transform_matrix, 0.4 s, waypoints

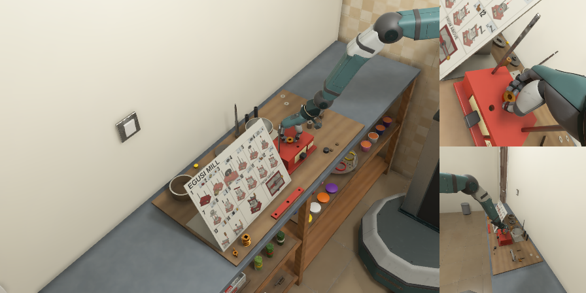R 418 -531 103, 5 1 -100, 48 -88 2, 23, tips 15 27 124, 24 65 126, 6 65 125. Base. Camera 1493 189 1378, -48 -51 -71, -67 74 -8
matrix: 0.874 0.484 0.049 0.418 0.484 -0.875 0.009 -0.531 0.047 0.016 -0.999 0.103; gripper: 0.023; thumb: 0.015 0.027 0.124; index: 0.024 0.065 0.126; middle: 0.006 0.065 0.125
base: 0.000 0.000 0.000

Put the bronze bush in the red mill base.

matrix: 0.874 0.484 0.047 0.418 0.484 -0.875 0.010 -0.531 0.046 0.014 -0.999 0.101; gripper: 0.008; thumb: 0.018 0.047 0.118; index: 0.022 0.052 0.122; middle: 0.006 0.056 0.121
